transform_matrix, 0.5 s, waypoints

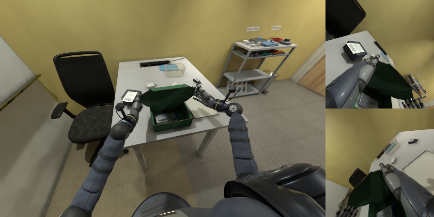R 542 -321 914, 39 92 -8, 90 -40 -15, 31, tips 56 104 74, 26 145 94, 4 154 101, -18 148 94, -40 123 85. L 559 -99 913, 25 -96 -9, -95 -26 15, 30, tips 56 -104 74, 26 -144 96, 4 -153 102, -18 -146 97, -39 -120 89. Camera 128 -25 1303, 67 -22 -71, -31 -95 0
right matrix: 0.174 0.903 0.393 0.542 0.016 -0.402 0.916 -0.321 0.985 -0.153 -0.084 0.914; gripper: 0.031; thumb: 0.056 0.104 0.074; index: 0.026 0.145 0.094; middle: 0.004 0.154 0.101; ring: -0.018 0.148 0.094; little: -0.040 0.123 0.085
left matrix: 0.169 -0.954 0.248 0.559 -0.045 -0.259 -0.965 -0.099 0.985 0.152 -0.086 0.913; gripper: 0.030; thumb: 0.056 -0.104 0.074; index: 0.026 -0.144 0.096; middle: 0.004 -0.153 0.102; ring: -0.018 -0.146 0.097; little: -0.039 -0.120 0.089

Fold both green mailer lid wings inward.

right matrix: 0.173 0.911 0.375 0.513 0.014 -0.383 0.924 -0.279 0.985 -0.155 -0.079 0.913; gripper: 0.029; index: 0.027 0.142 0.098; middle: 0.004 0.153 0.102; ring: -0.018 0.143 0.099; little: -0.039 0.123 0.085
left matrix: 0.169 -0.958 0.230 0.522 -0.044 -0.240 -0.970 -0.137 0.985 0.154 -0.083 0.914; gripper: 0.029; thumb: 0.056 -0.104 0.075; index: 0.028 -0.143 0.095; middle: 0.004 -0.153 0.103; ring: -0.017 -0.145 0.097; little: -0.039 -0.122 0.087
